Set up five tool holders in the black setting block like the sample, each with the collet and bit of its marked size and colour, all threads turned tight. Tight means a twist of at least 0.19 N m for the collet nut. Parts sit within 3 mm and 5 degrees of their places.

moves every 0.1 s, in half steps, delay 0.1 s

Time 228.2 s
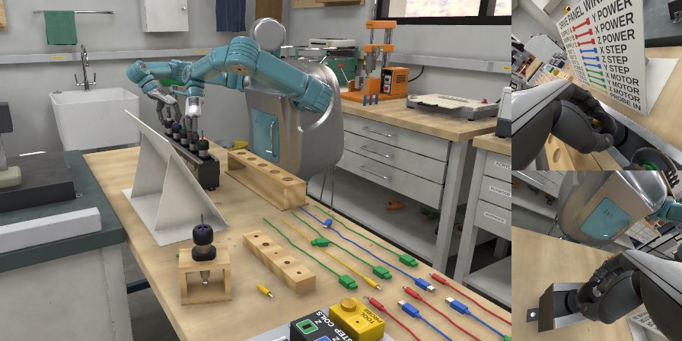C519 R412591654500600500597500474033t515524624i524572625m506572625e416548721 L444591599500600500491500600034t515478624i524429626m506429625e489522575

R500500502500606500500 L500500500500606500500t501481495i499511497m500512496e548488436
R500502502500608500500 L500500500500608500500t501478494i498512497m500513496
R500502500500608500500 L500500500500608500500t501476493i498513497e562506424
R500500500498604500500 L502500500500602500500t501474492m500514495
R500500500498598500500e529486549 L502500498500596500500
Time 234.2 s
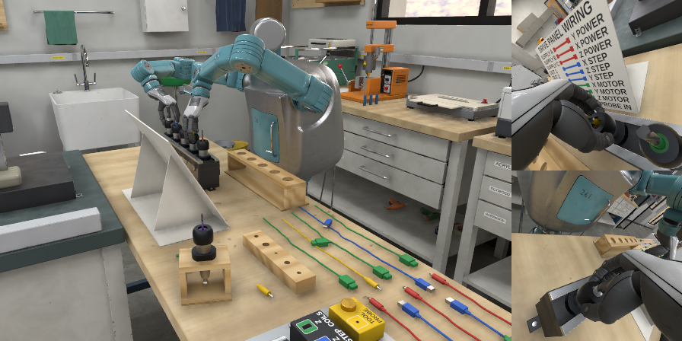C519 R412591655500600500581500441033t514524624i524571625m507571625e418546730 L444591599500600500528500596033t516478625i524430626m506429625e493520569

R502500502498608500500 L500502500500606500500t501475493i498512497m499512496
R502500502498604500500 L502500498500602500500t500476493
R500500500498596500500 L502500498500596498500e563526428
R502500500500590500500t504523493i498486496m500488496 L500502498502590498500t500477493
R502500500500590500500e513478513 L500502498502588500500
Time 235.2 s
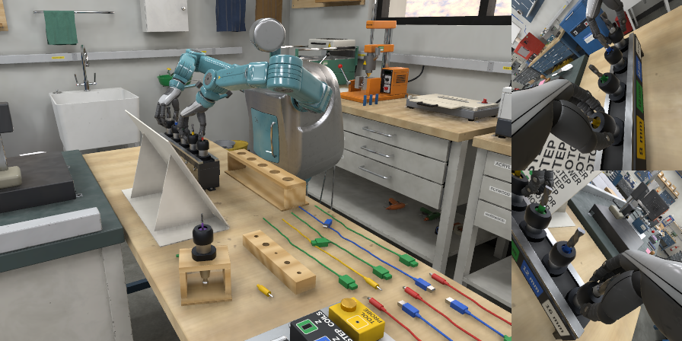C519 R412591655500600500423500436033t515523624i524571625m506570625e425537742 L444591599500600499586500450033t516477624i524430625m506429625e518535539

R500500498500586500500 L498500496502586498500
R500500498500594500500 L496502498500592498500
R498500496502602500500e485460390 L496502498500600498500
R498500496502606500500t504524493 L496500498502606498500
R498500496502608500500e502466396 L496500498502608498500
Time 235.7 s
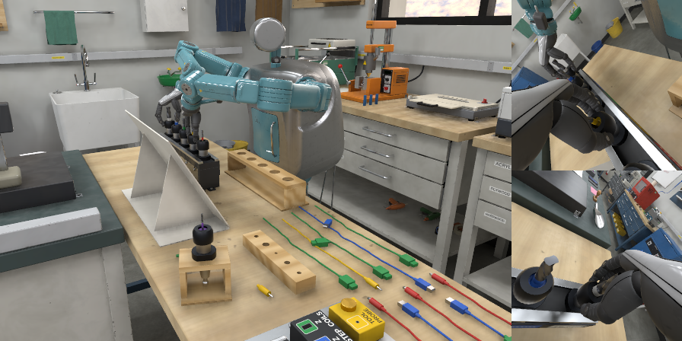C519 R413591655500600499401500517033t514523624i525571625m507570625e421527718 L444591599500600499519499402033t516477624i524430625m507429625e506549543

R498502498502608500500e518454403 L496502500500608500500
R498500498502604500500e523460414 L496500500500604500500
R498500498502572500500e515478445 L496500500500572498500
R498500498500532500500 L496500502498530498500
L498500500498506500500
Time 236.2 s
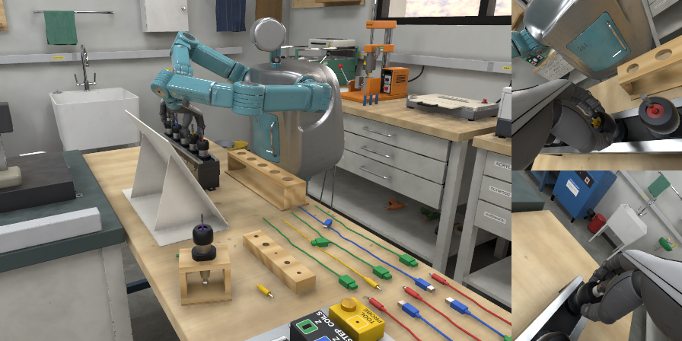C519 R413591654500600500444500583033t514523624i524571625m507570625e425520701 L444591599500600501442500419033t515477624i525430625m507429625e491551556

Rt506524493i498488497m499490497
Rt505520495i498490498m499491498 Lt500482495i498509498m499510497
Rt502509498i499496499m500496499 Lt500492498i499504499m500504499
R498500498500498500500t499500500i501500500m501500500 Lt500501500i500499500m500499500
Rt499499500i501501500m501501500 Lt500501500
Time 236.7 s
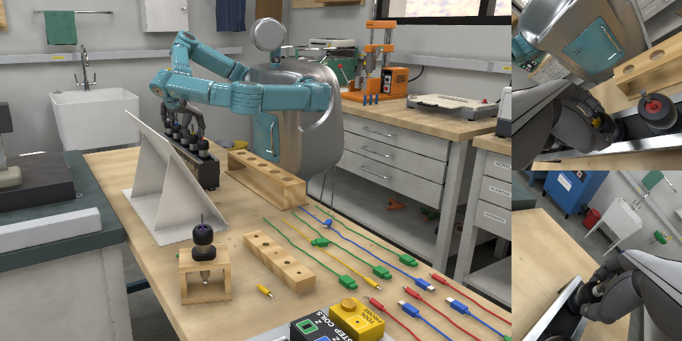C519 R413591654499600499445500584033t515523624i524571626m506570625e425520701 L444591599500600500441500419033t515477624i524430626m507429625e491550556

R498500498500494498500t500499500i500502500m500502500 L498500500500494498500t500502500i500499500m500499500
R500500498500464498500t501498500i500502500m500502500 L498500500500462500500t500502500i500498500m500498500
R500500500500424500500t501496500i500504500m500504500 L498502500500424500500t500505500i500496500m500496500e552496445
R502500500500400500500t501495500i500504500m500505500e501496568 L502500498500400500500i499495500m500495500
R502500502502394500500t501497500 L502498500500394500500m499497500
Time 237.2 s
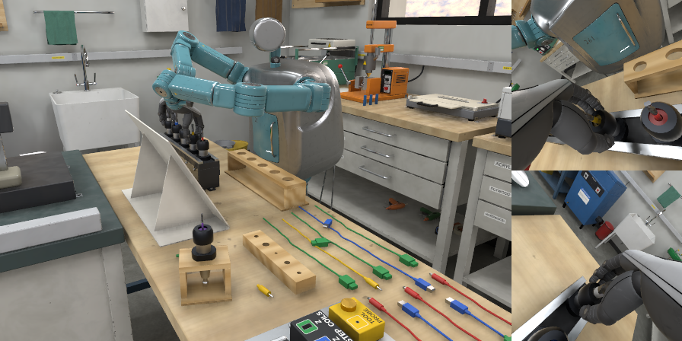C519 R412591654500600499418500558042t514518624i525575626m506575625e425519710 L443592599500600499474499404042t516482624i525425626m507424626e500549547

R502500502500394500500i499501500m500501500 L502498500502392500500t500501500i499498500m499500500
R500502502500394500500e505530609 L502500502502392500500i500500499e574466459
R500500502500400500500 L502500502502398500500i500501500
R500500502500410500500 L502498502502408500500e545432490
R500500502500416500500 L500498500502414500500
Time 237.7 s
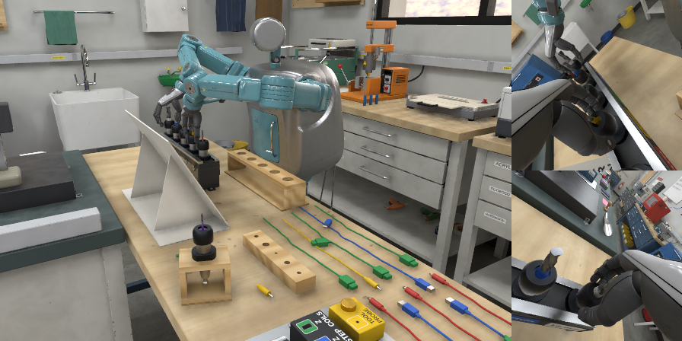C519 R413591654499600500403500475046t515516624i524577626m506577625e426525731 L444592599500600499557499418046t515484624i524423625m506423626e515542538

R498500502500418500500e517542570 L500498500502418500500
R498500502500420498500 L502500502502420500500
R498500500500420498500 L502500502500418500500e484482515
R498502500498418500500 L500500500500416500500
R498500500498414500500e495538510 L498500500500414502500
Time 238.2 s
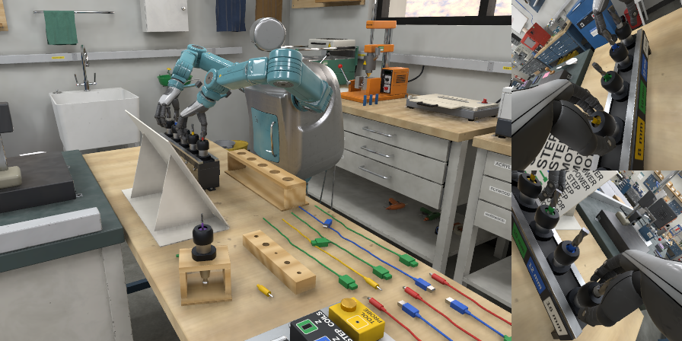C519 R413591655500600500454500411046t515516624i524577626m506577625e429537749 L444592599501600500599499487046t515484624i524423626m506423626e515528543

R498500502500412500500e482548494 L498498502500412502500
R498500502500410500500 L498500502500410500500
R498502500500406500500 L498502500500404500500
R500500498500398502500 L498500500500398500500
R500500498500392500500 L500500502500394500500e436488582
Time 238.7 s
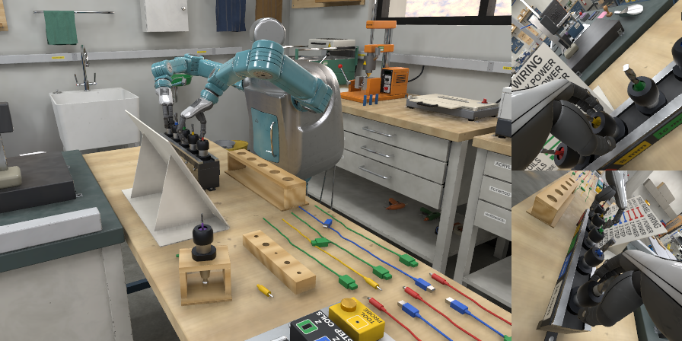C519 R412591655500600500525500403046t515516624i524577626m506577625e425544745 L444592599500600500582500557046t515484624i524423626m506423626e504523554

R500500498500392500500t500502500i500499500m500499500 L500500502500392498500t500499500i500502500m500502500e443488585
R500500498500392500500t500506500i500495500m500495500 L500500500500392498500t500493500i500506500m500506500
R500500500500394502500i500494500 L500500500500394500500t500490500e455510566
R500502498502424502500t500505500i500494500m500495500 L500500502498426500500t500495500i500506500m500506500
R500502500502466502500t500504500i500499500m500495500 L500500502498468500500t500499500i500502500m500502500
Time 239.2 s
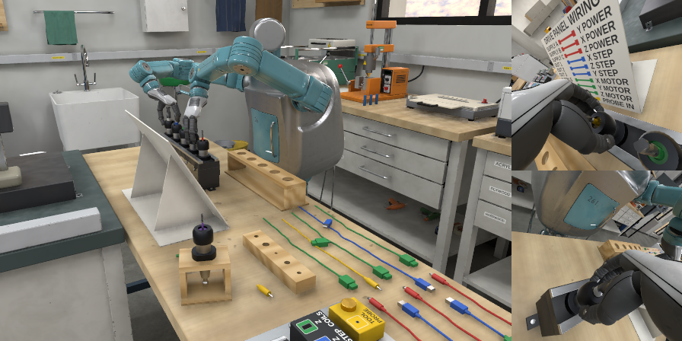C519 R412591655500600499594499467038t515520624i524574626m506573625e416547723 L444591599500600501498499600037t515479625i524428626m506427626e490522574

Rt500501500i500497500m500499500 Lt502490498i499506499m500506498
Rt501511497i499493498m500495498 Lt503479495i499510497m500510496
R500500502502532500500t501520495i499488497m500491496 L500500502500532500500t503474492i498513496m500513495
R500500502502574500500t502526492i498486496m500488495e514496566 L500500500500574500500
R500500502500600500500t503524493 L500500500500600500500t502474492i498514496m500514495
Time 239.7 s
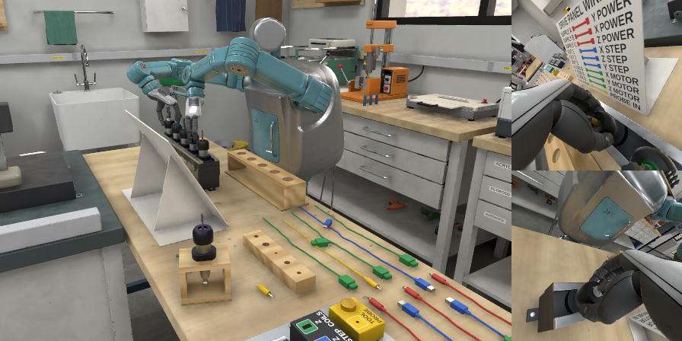C519 R412591654500600500596500473034t515523624i524572625m506571625e416547721 L444592599500600500492500600033t516477624i524430625m506429625e489522575

R500500502500608500500t504525493i498486497m499487496 L500500500500606500500i498514497
R500500502498608500500e535494590 L500500500500606500500e558496425
R500500502498608500500 L500500500502606500500
R500500502498604500500 L500500498500602498500
R500500500498596500500 L500500498500594500500t502475493m499512496e561526432
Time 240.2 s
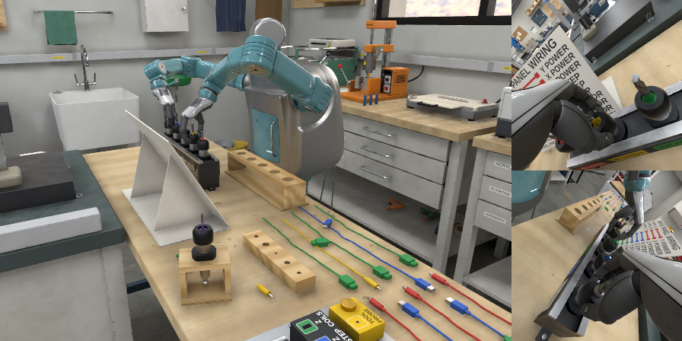C519 R412592655499600501535501406032t514524624i524571625m505571625e424545743 L444592599500600500577500564032t516477624i524430625m506429625e502521557

R500500500498592500500 L500500498500590500500
R502500500498590500500 L500500498500588500500t501477494i498512497
R502500500498588500500e503476494 L500500498500588500500e546530458
R502500498500586500500 L500500498500586498500m501511497
R500502498500584500500 L500502498500584498500t501478494
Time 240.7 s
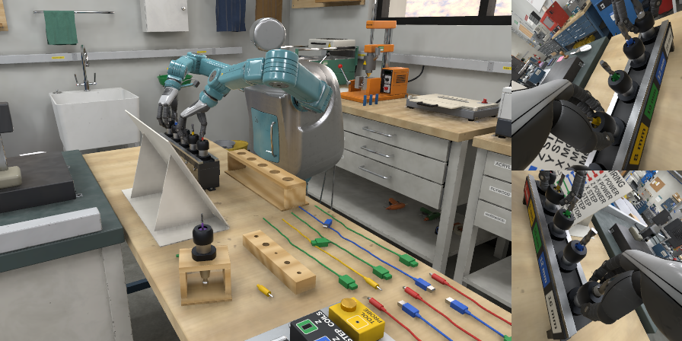C519 R412592655500600500446500416032t515524624i525571625m505570625e428540748 L444592599500600499597500477032t516477624i524430626m505430625e518530541

R500502498498584500500 L498502498502582498500e502560480
R500502498500588500500t504524493m501489497 L498502498502584498500e484584482
R500502498500590500500 L498504498500588498500t500479494i499512497m500510496
R500504498500596500500e480460400 L498504498500596500500
R500504498500604498500 L498504498500604498500t499479494
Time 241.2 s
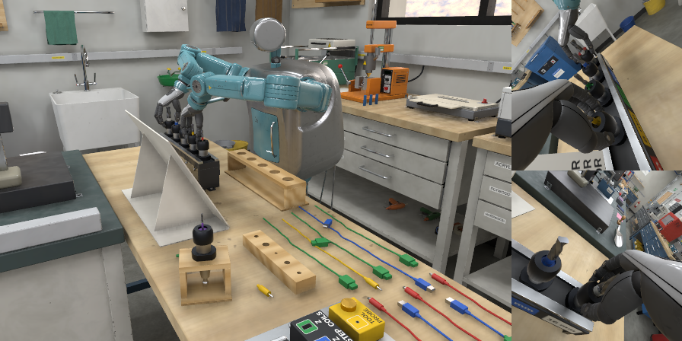C519 R413592655500600499402499480032t514523624i525571625m506570625e422531729 L444592599500600499553500415032t517477624i524430626m506430625e513547539

R500504496502608498500t504523494i497488497m500490497e491468391 L498504498500608498500t499478494m500511497
R498504498502608498500t506523494e506460394 L498504500500610498500t499478494i498513497
R500504500502608500500t509522494i497489497e520452403 L500504500500610498500t497477493i498515496m500512496
R500502498500604500500t512521495e524458416 L500502500498604498500t494477493
R499502494500570500500t515520495i498490497m499492497e520472444 L498502500498570498500t492477493
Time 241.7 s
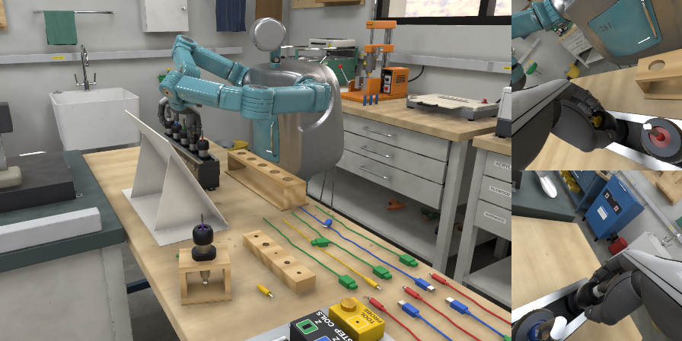C519 R413592655499600500428500569031t507524623i524570625m507569625e424521703 L444592599499600501460500408031t523476624i524429626m506430625e493552553

R497502494500530500500t517519495i498489497 L496502502498530498500t489479494i498513497
R495502493t517517496m499494498
Rt518517496i498488497 Lt486479493
R493502493498500498500t511514497i498490498m500496499 L496502500498500500500t492483496i499510498m501509497
R493504493498480500500t506505499i499496499m500499499 L496502500500482500500t495494499i499504499m501504499
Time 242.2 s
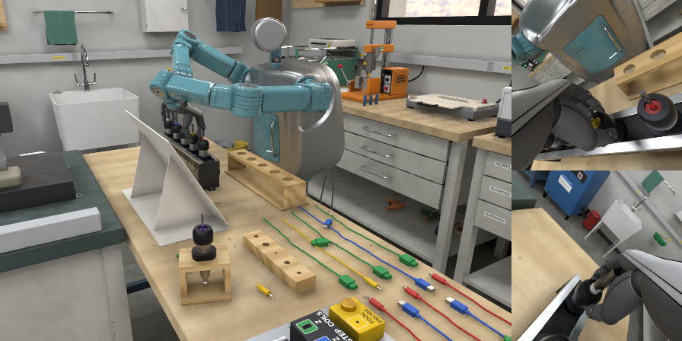C519 R413592655499600501444499583027t507527623i524571625m506567624e425519701 L444592599500600500442500419030t524475624i524431625m505430625e491552556

R493504493498460500500t500499500i500501500m500501500 L496502500500460500500t500501500i500499500m500499500e523496472
R495502491498450500500t500499500m500502500 L496502500500450498500t500501500
R497504494500452498500t500499500i501502500m500502500 L496502502500452498500t501501500i499498500m499499500
R498502496500462498500t501499500i500502500m500502500 L498502502500462498500t501502500i499499500m500499500
R500498498500474498500t502496500i500505500m501504500 L500496500500474500500t500505500i500496500m500495500
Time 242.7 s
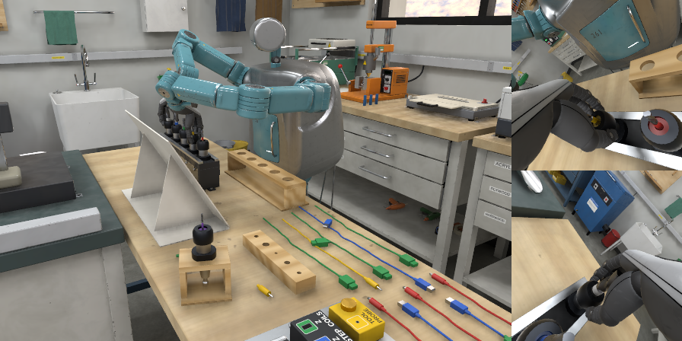C519 R412592655499600500419499558035t506522623i524573625m506571625e425519708 L443592599499600500474500403035t524478624i525427626m505427626e498552548

R500480498500486498500t507492501i500507500m501509500 L500474500t495509500i500492500m501493500
R500458500t509491501i500504500m501509500 L500444500500496500500t493507500i499493499e500468504
R502440500t507494501m500505500 L502424500t493504500i499496500e499456508
R502432500t503498501 L502416500500494498500i499500500e503452508
R500434500t501501500 L504412496500472498500t497500500i500501500
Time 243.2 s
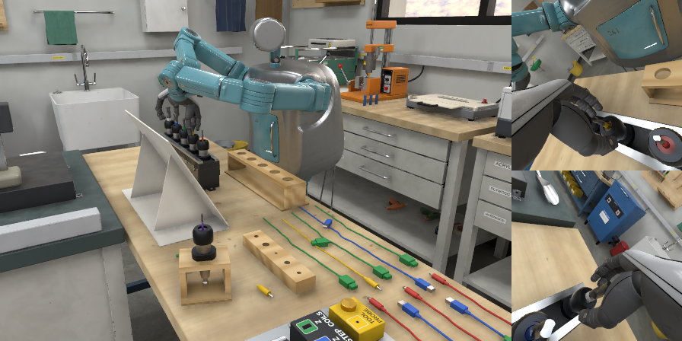C519 R412584654500600500414500551051t514514624i524579625m507580625e427516711 L443582599499600500483500402050t518485624i524420625m506420626e499546548

R498440502500498500500t500499500i500502500m500502500 L507410491498448500500t498502500i500499500m501498500
R500454502500486500500t500493500i500508500m500507501e516482522 L516410477500434500500t499508500i500493500m501493500
R500470504500472500500t500490500i500510500m500509501 L526414464500428500500t500510500i500490500m500491500
R499480508500458500500 L535424451500428500500t500508500e590454465
R497482514500448500500m500504500 L542436442500428500500e598460467
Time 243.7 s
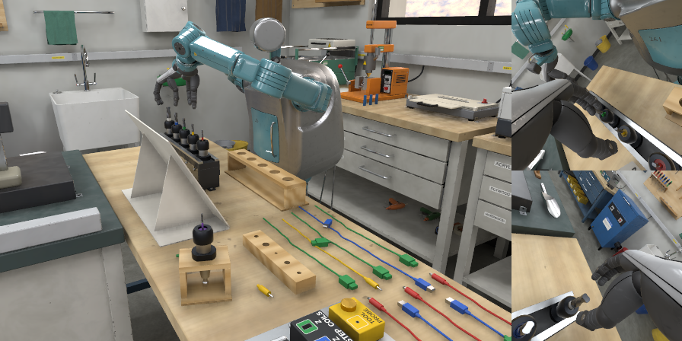C519 R412570655500600500408500538066t515507624i524587625m507587626e431511719 L448556593500600499535499406065t515493624i524413626m506413626e516531541

R498480518498444500500 L549448434500428500500i500499500e603472470
R498482520498442500500 L551460429500430500500e601482476
R496484522500442500500 L554472425500430500500
R496484524500442500500 L556486423500428500500
R496484524500442500500 L556502423500428500500
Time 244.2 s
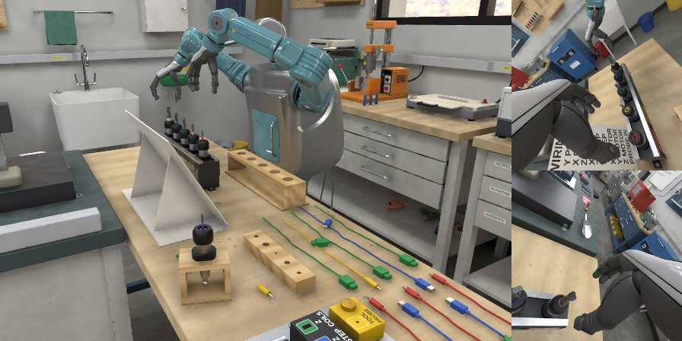C519 R412565659500600499400500492070t515504624i524589625m507589626e432518736 L460546576500600499581500442070t515496624i524410625m506411626e538527536

R496486522500442500500 L554516423500430500500
R496488522500442500500 L549538430500430498500
R496488522500446500500 L542556444500432498500e563526496
R496490520500454500500 L526560464500442500500
R497492514500466500500 L512554481500454500500
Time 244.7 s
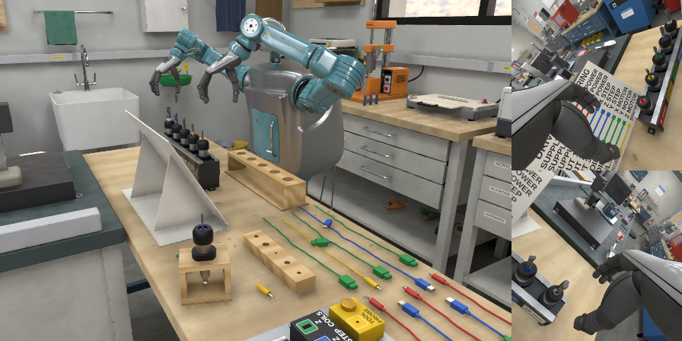C519 R410561666501600499420500439070t515504624i524589625m507589626e435532753 L474554557500600500600500508070t515496624i524411625m506411626e561534533

R497496508500480500500 L505534492500474500500
L500512498
L500502500
hold
hold
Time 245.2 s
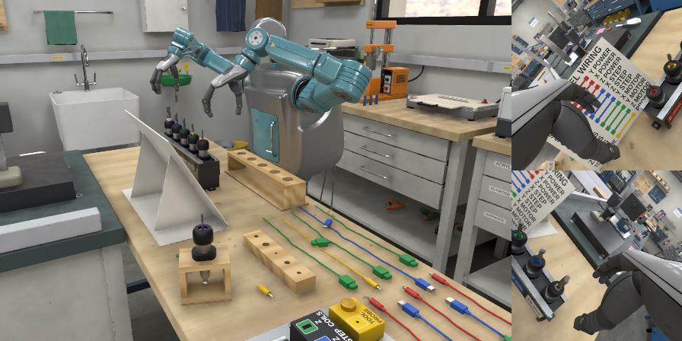C519 R410560667501600499429500430070t515504624i524589625m507589626e435533755 L475560555500600500597500524070t515496624i524411625m506411626e562536533

hold
hold
R502502500
hold
hold
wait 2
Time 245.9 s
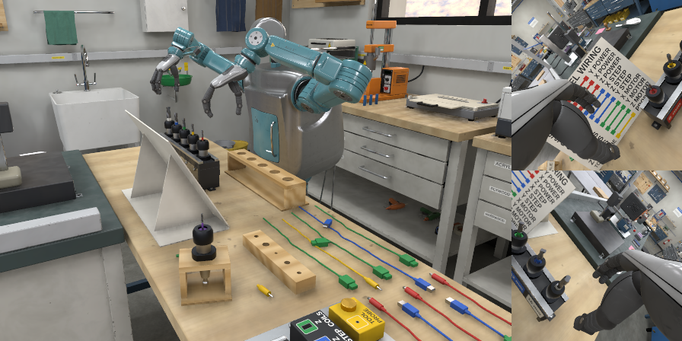C519 R410561667501600499429500430070t515504624i524589625m507589626e435533755 L475560555500600500597500524070t515496624i524411625m506411626e562536532

hold
hold
hold
hold
hold
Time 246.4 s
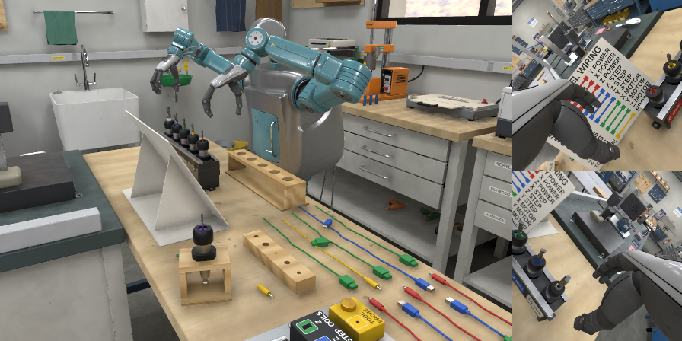C519 R410561667501600499429500430070t515504624i524589625m507589626e435533755 L475560555500600500597500524070t515496624i524411625m506411626e562536533

done
